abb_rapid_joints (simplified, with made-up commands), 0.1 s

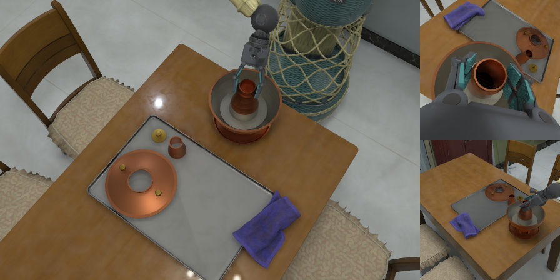R joints 142 57 44 129 66 61 81, 715 -276 1016, 69 -6 -72, -8 -100 0, 65. Torso joints 521. Camera 1433 -250 2181, -40 -8 -91, -21 98 0
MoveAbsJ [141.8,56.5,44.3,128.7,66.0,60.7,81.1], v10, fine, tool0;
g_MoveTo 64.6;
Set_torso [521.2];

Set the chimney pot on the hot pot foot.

MoveAbsJ [141.7,56.5,44.3,128.6,65.9,60.7,81.2], v20, fine, tool0;
g_MoveTo 97.8;
